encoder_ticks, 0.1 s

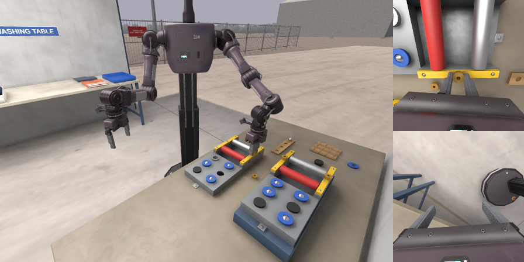R joints 13 8 17 92 13 -107 81, 490 -393 166, 0 0 -100, -93 38 0, 110. L joints 43 22 -27 46 -77 -55 -69, 573 262 79, 0 0 -100, -48 88 0, 26. Torso joints 915. Base. Camera 1286 -141 619, -87 13 -48, 15 99 0
2200,2139,2241,3090,2195,831,2975,110,2542,2293,1737,2571,1171,1417,1265,26,915,0,0,2048

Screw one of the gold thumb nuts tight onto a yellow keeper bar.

2199,2139,2242,3091,2195,831,2974,110,2544,2292,1736,2574,1164,1415,1266,41,915,0,0,2048
